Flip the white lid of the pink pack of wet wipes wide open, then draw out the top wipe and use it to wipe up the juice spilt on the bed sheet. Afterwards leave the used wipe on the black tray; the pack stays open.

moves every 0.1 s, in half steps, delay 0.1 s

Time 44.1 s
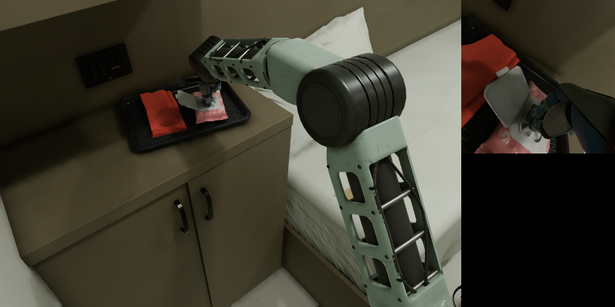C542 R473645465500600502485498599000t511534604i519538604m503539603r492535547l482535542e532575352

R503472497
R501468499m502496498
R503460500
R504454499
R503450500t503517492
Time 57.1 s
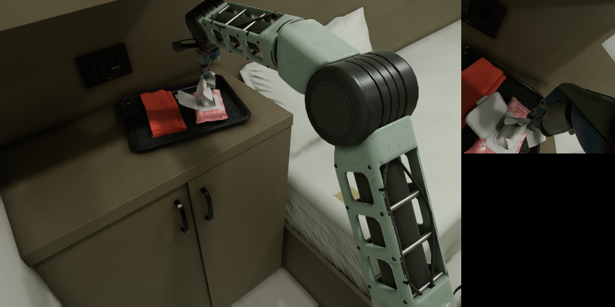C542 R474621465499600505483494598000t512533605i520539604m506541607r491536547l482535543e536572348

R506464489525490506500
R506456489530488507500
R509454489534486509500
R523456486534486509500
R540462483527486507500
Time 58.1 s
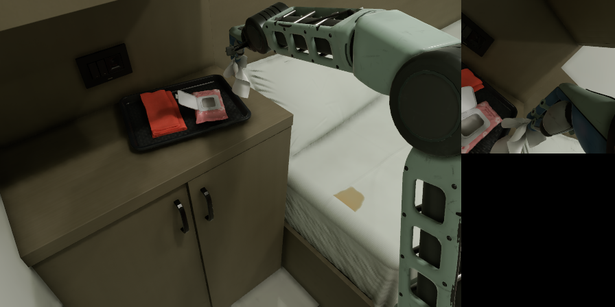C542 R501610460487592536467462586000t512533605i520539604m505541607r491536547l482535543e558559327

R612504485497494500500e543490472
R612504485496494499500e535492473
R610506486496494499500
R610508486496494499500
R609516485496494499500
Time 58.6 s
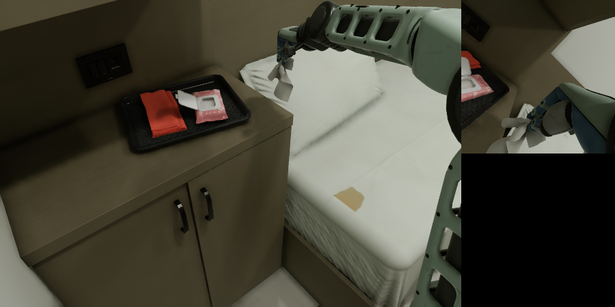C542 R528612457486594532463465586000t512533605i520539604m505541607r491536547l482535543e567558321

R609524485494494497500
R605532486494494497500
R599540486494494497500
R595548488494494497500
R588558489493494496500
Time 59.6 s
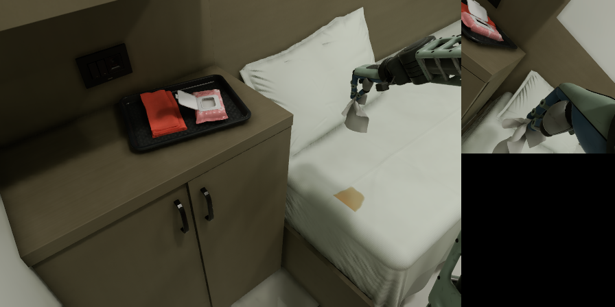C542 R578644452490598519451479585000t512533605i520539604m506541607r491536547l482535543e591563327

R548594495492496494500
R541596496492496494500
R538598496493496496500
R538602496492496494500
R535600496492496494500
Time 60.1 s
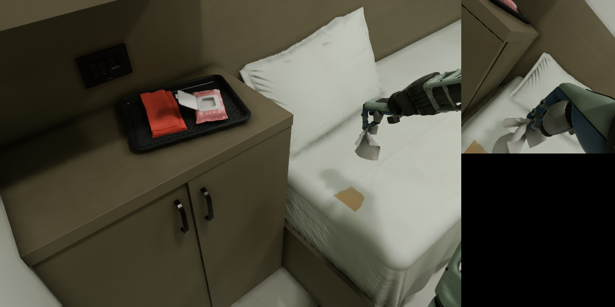C542 R590672451494599511447488584000t512533605i520539604m506541607r491536547l482535543e604572339

R535600496492496494500
R538602496492496494500
R537598497493496496500
R535592496493496496500
R530582496493498496500
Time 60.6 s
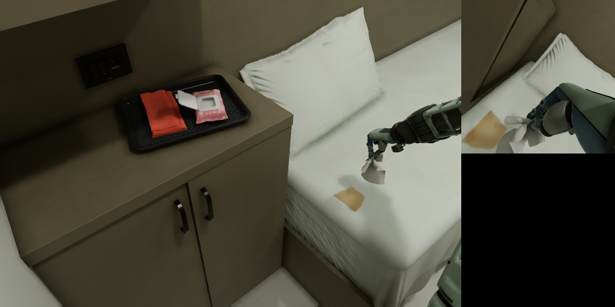C542 R600699451498600503444496582000t512533605i520539605m505541607r491536547l482535543e616585351

R523562497494498497500
R516538499
R507516499499500499500
hold
hold
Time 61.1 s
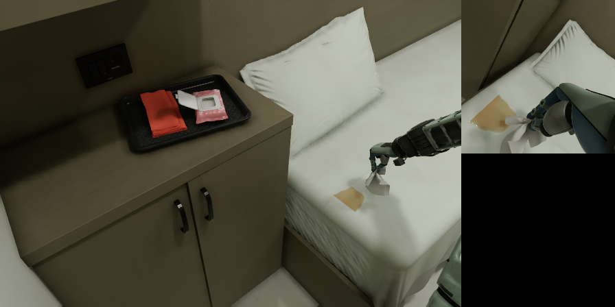C542 R604709450500600500443500582000t512533605i520539605m505541607r491536547l482535543e619591355

hold
hold
hold
hold
hold
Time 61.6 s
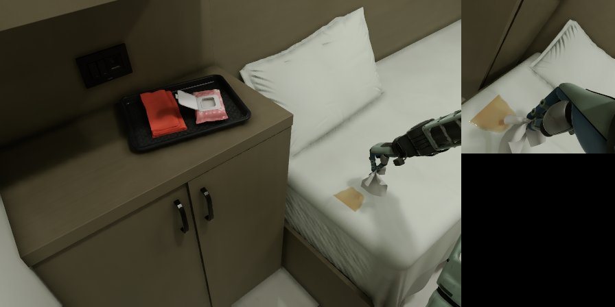C542 R604709450500600500443500582000t512533605i520539605m505541607r491536547l482535543e619591355

hold
hold
hold
hold
hold
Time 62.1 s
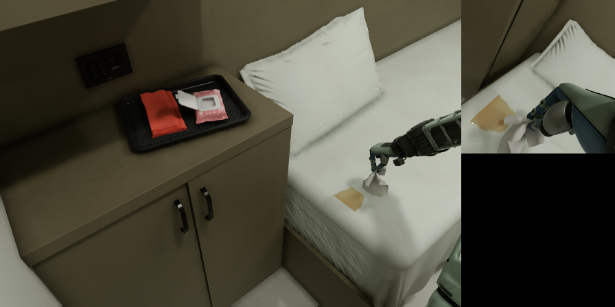C542 R604709450500600500443500582000t512533605i520539605m505541607r491536547l482535543e619591355

hold
hold
R496510499503500500500
R490524499506500503500
R486538500507500504500
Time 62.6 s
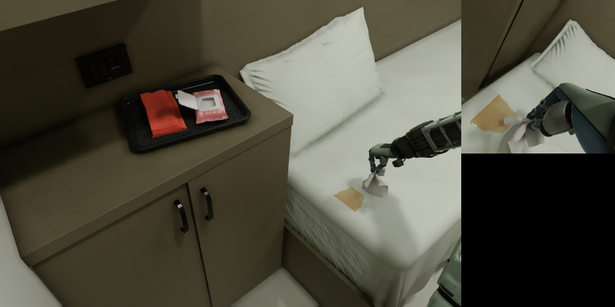C542 R603712450499600502443498582000t512533605i520539605m505541607r491536547l482535543e622593355

R482548501508500506500
R476552501508500506500
R475550500508500506500
R473542501508500506500
R473538501508500506500
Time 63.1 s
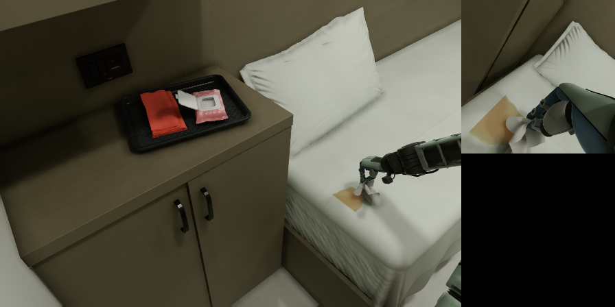C542 R596725451494599509443490582000t512533605i520539605m505541607r491536547l482535543e637609356

R473530501507500504500
R473526501506500503500
R473524501504500504500
R476524501504500504500
R475524500507500504500
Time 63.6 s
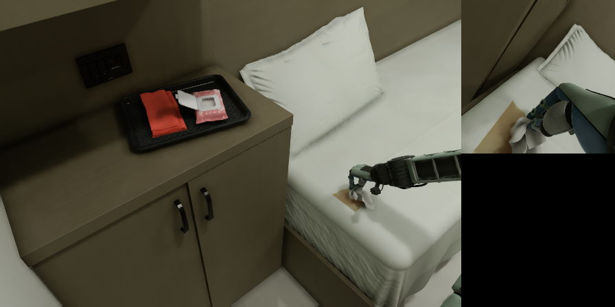C542 R589734452490599513443484581000t512533605i520539605m505541607r491536547l482535543e646623357

R473522501
R476520501503500503500
R480518500504500504500
R492508500
hold
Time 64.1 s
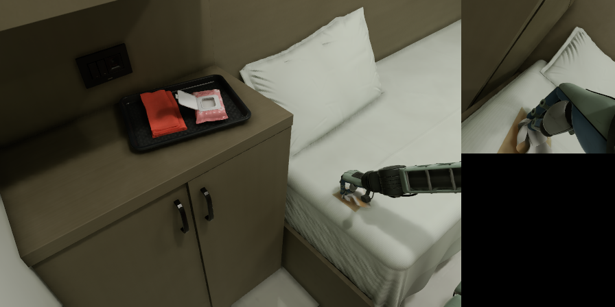C542 R583739453488598517444479580000t512533605i520539605m505541607r491536547l482535543e652635357

hold
R499498499
R500498500
R503498508
R508500517
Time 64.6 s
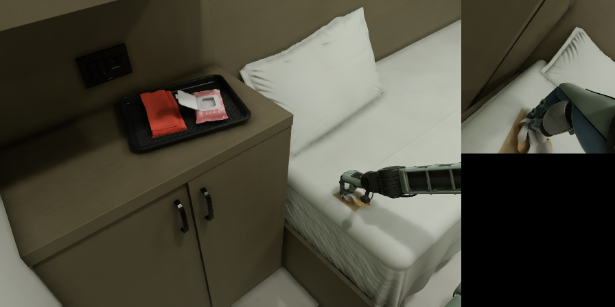C542 R583739454488598517444479580000t512533605i520539605m505541607r491536547l482535543e652635358

R511500520
R515500518
R518500516
R520500511
R523500506
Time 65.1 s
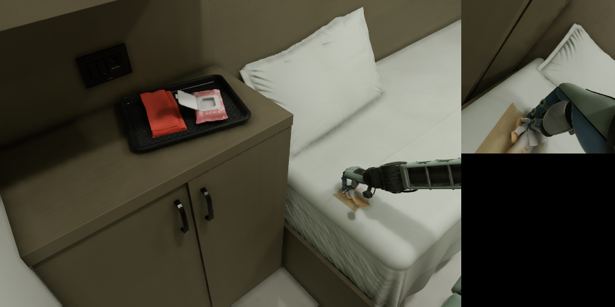C542 R588740458488598517444479580000t512533605i520539605m505541607r491536547l482535543e650634360

R527500502
R527500496
R525502492
R521500487
R518500485
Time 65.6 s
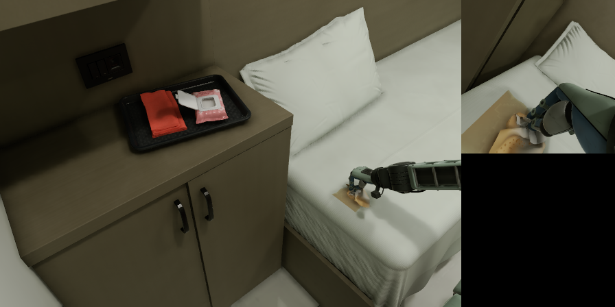C542 R594740457488598517444479580000t512533605i520539605m505541607r491536547l482535543e652634357

R517500483
R516500479
R513498476
R510498476
R504500476
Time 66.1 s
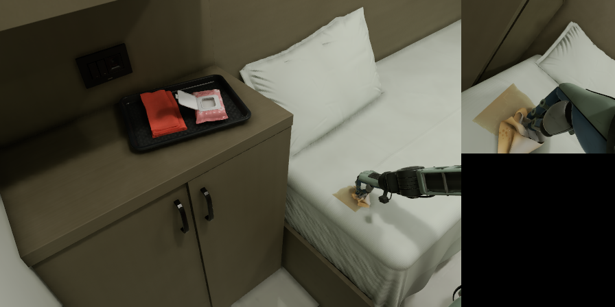C542 R598741452488598517444479580000t512533605i520539605m505541607r491536547l482535543e655634352

R500502475
R497500475
R492498475
R487500476
R483500480
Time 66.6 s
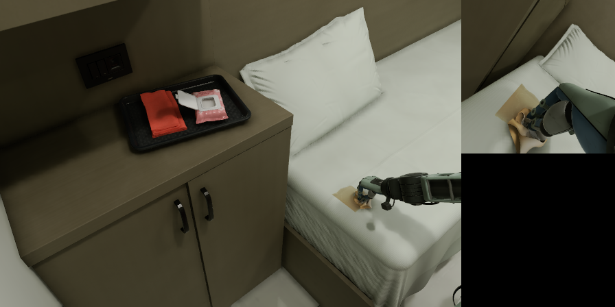C542 R597741445488598517444479580000t512533605i520539605m505541607r491536547l482535543e658635347

R480500486
R477500489
R475498494
R475498500
R476500504
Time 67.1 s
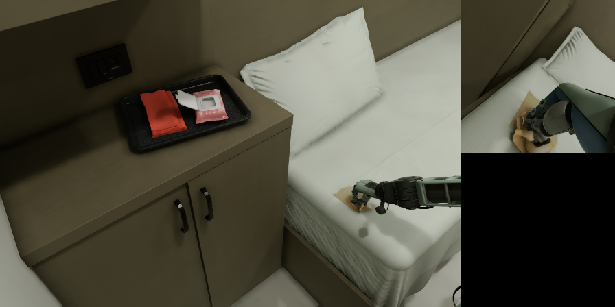C542 R591741443488598517444479580000t512533605i520539605m505541607r491536547l482535543e658636348

R477500508
R479498513
R482498515
R483500517
R486500520
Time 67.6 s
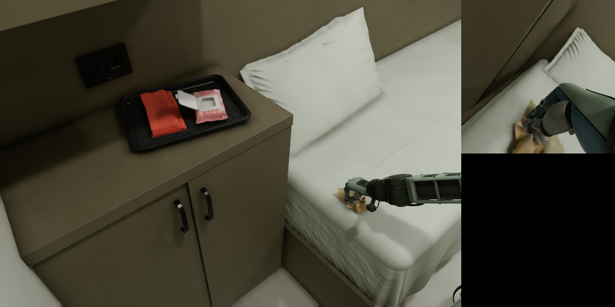C542 R585741447488598517444479580000t512533605i520539605m505541607r491536547l482535543e656637353

R491498523
R493498524
R497500523
R500500523
R503498523
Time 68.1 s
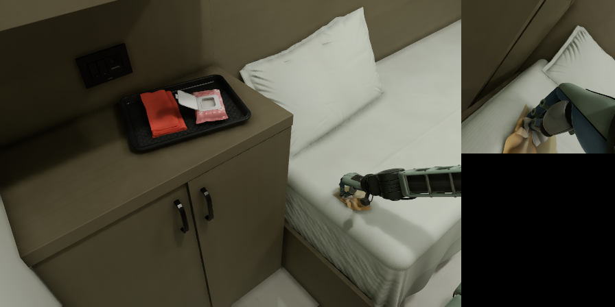C542 R583742453488598517444479580000t512533605i520539605m505541607r491536547l482535543e653637357

R508498523
R513500518
R517500517
R521500513
R525500509
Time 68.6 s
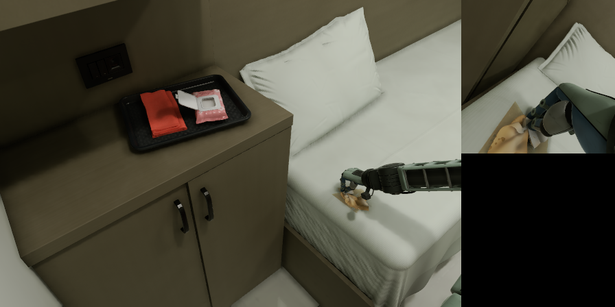C542 R587741459488598517444479580000t512533605i520539605m505541607r491536547l482535543e650636361

R527500502
R525500497
R524500493
R524500490
R523498486
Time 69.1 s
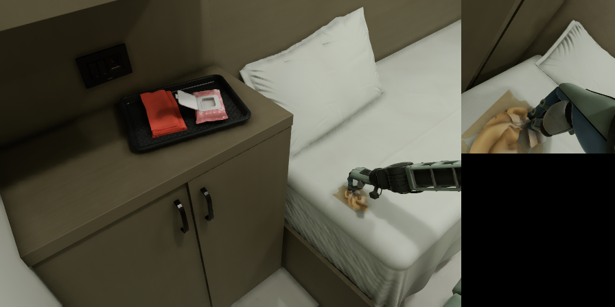C542 R594742458488598517444479580000t512533605i520539605m505541607r491536547l482535543e652636358

R520498483
R517500480
R513500479
R511498477
R510500476
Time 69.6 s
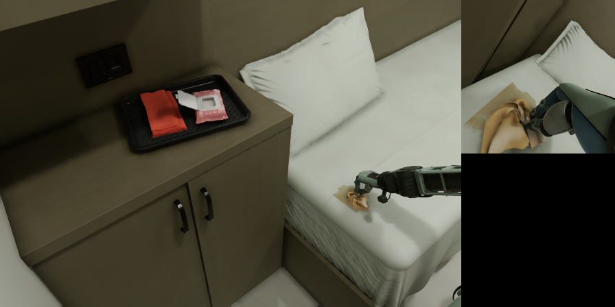C542 R598742453488598517444479580000t512533605i520539605m505541607r491536547l482535543e655636353

R506500475
R503500472
R499500473
R494500475
R490500476
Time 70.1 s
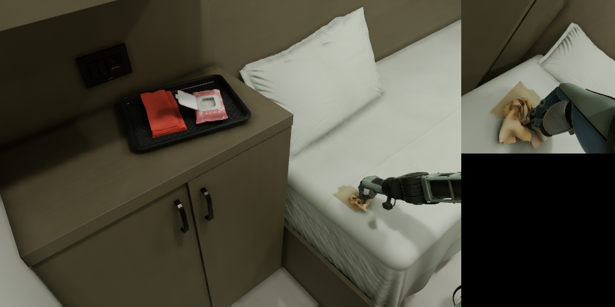C542 R599742446488598517444479580000t512533605i520539605m505541607r491536547l482535543e658636348

R485498479
R482498482
R480500486
R476500490
R475500494
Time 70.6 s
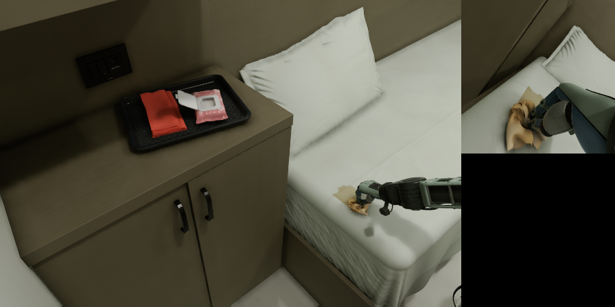C542 R594742442488598517444479580000t512533605i520539605m505541607r491536547l482535543e660637346

R473500498
R473498504
R475498508
R476500510
R479500513
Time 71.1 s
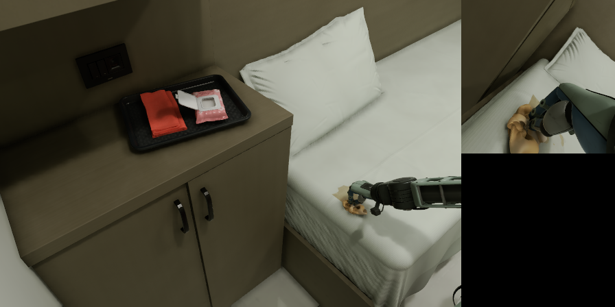C542 R587742444488598517444479580000t512533605i520539605m505541607r491536547l482535543e658637350

R482498515
R483500520
R486500520
R490500521
R490500524
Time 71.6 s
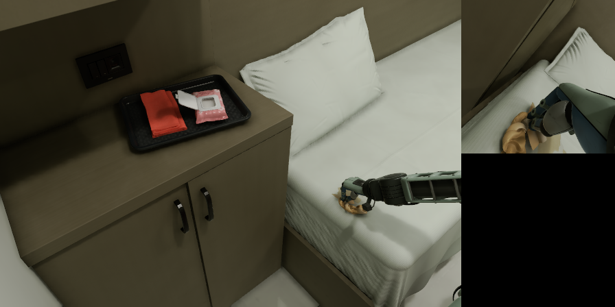C542 R583742448488598517444479580000t512533605i520539605m505541607r491536547l482535543e655638354

R494498525
R497500523
R500500514
hold
hold
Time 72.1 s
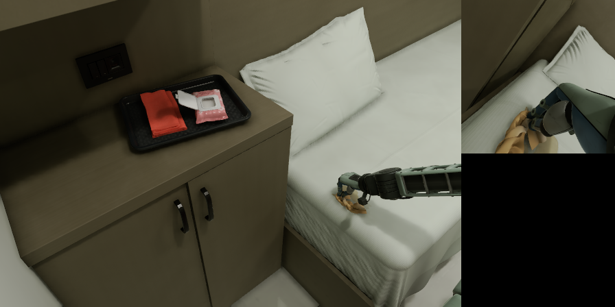C542 R582742453488598517444479580000t512533605i520539605m505541607r491536547l482535543e651637359

hold
hold
R499500504
R493500513
R489500520
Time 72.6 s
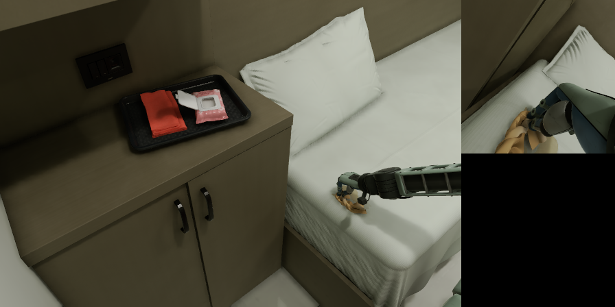C542 R582742454488598517444479580000t512533605i520539605m505541607r491536547l482535543e651637359

R491500523
R498500524
R504500524
R510498521
R515498521
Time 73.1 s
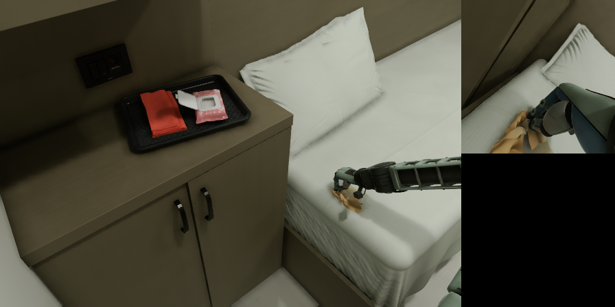C542 R581742461488598517444479580000t512533605i520539605m505541607r491536547l482535543e647637364

R518500518
R520500517
R521498516
R524498513
R525500509
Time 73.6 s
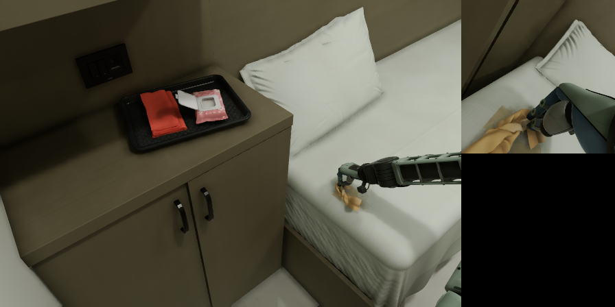C542 R586742466488598517444479580000t512533605i520539605m506541607r491536547l482535543e645636366

R525500506
R525500503
R525500497
R525498492
R521500485
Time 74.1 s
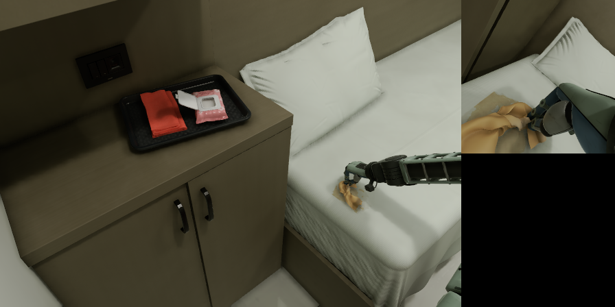C542 R593742466488598517444479580000t512533605i520539605m506541607r491536547l482535543e647636364

R513500479
R506498475
R497500475
R492500475
R487500476
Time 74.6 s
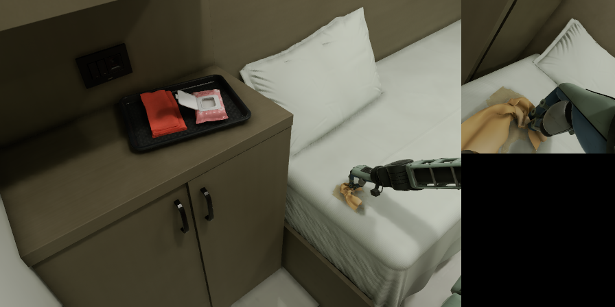C542 R594742460488598517444479580000t512533605i520539605m505541607r491536547l482535543e651636359

R485500479
R480498480
R480500483
R479500484
R477500486
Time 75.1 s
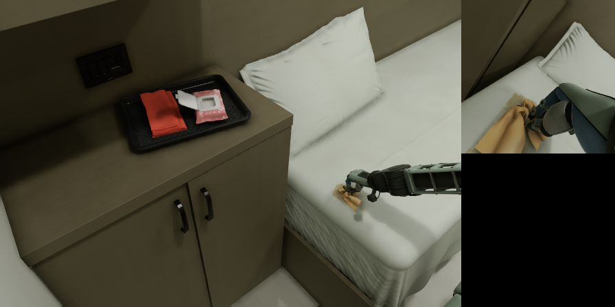C542 R590742456488598517444479580000t512533605i520539605m505541607r491536547l482535543e652636358

R475500489
R473500493
R475498500
R475498503
R477500511
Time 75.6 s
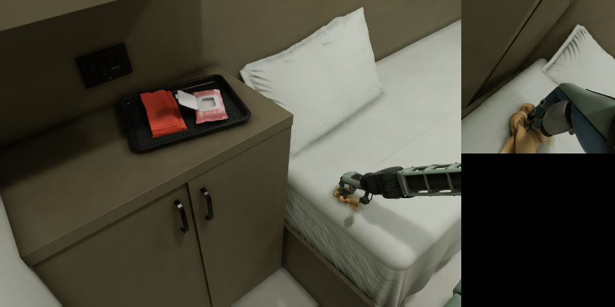C542 R583742454488598517444479580000t512533605i520539605m505541607r491536547l482535543e651637359

R483500517
R491498520
R497500523
R506500525
R511498523
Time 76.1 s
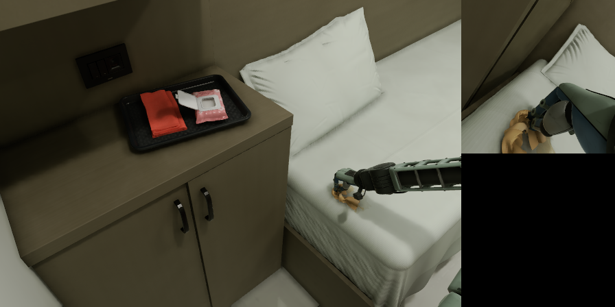C542 R580742459488598517444479580000t512533605i520539605m505541607r491536547l482535543e648637363

R515498521
R515500518
R520500517
R521498516
R524498513
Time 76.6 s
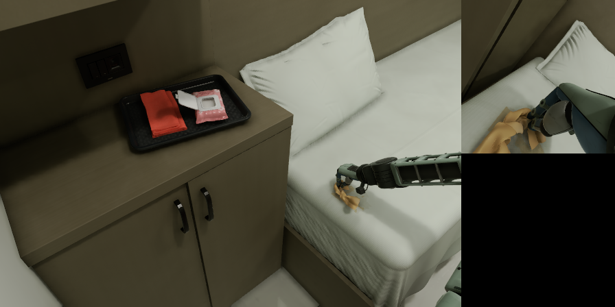C542 R585742465488598517444479580000t512533605i520539605m505541607r491536547l482535543e645637366

R525500509
R525500506
R524500502
R525500497
R527498490
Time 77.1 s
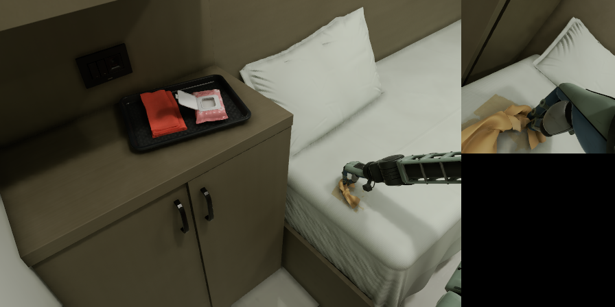C542 R591742467488598517444479580000t512534605i520539605m505541607r491536547l482535543e646637365

R521500485
R514500480
R507500476
R500500475
R493500473
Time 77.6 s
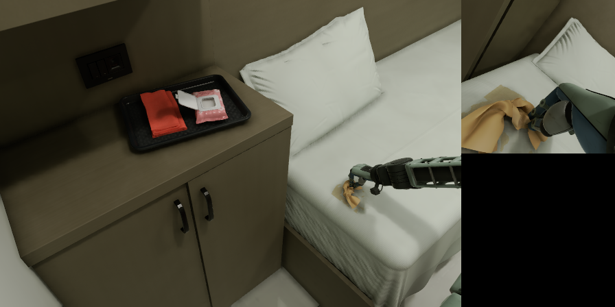C542 R594742462488598517444479580000t512534605i520539605m505541607r491536547l482535543e650636360

R489500474
R485500476
R480500477
R479500482
R477500483
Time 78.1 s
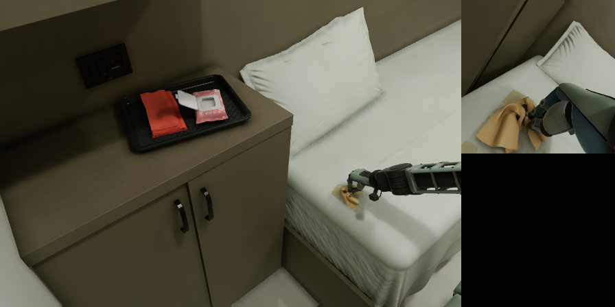C542 R591742457488598517444479580000t512533605i520539605m505541607r491536547l482535543e652636358

R477500486
R475500489
R473500493
R472500497
R473500501
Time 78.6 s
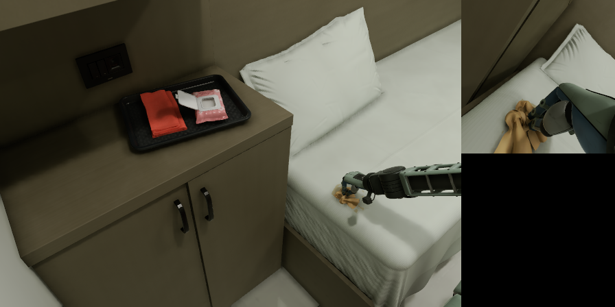C542 R585742454488598517444479580000t512533605i520539605m505541607r491536547l482535543e651637359

R473498507
R480498508
hold
hold
hold
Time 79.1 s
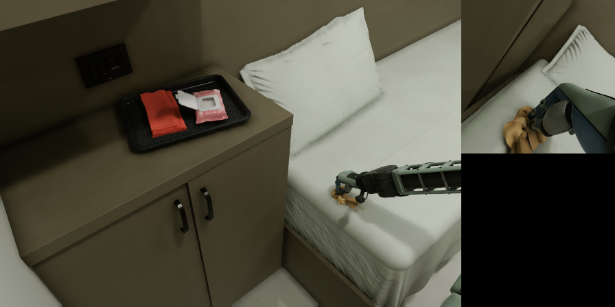C542 R581742456488598517444479580000t512533605i520539605m505541607r491536547l482535543e649637361

hold
R497500503
R494500511
R493500518
R494500520
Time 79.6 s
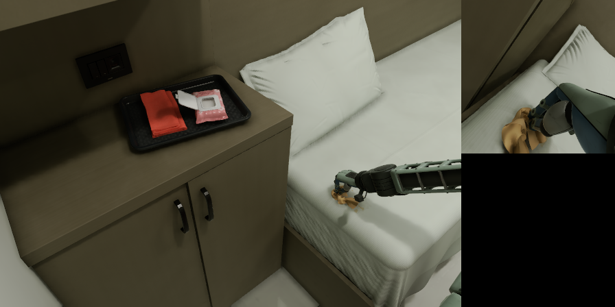C542 R580742458488598517444479580000t512533605i520539605m505541607r491536547l482535543e648637363

R497500520
R497500520
R498500521
R503500520
R506500520
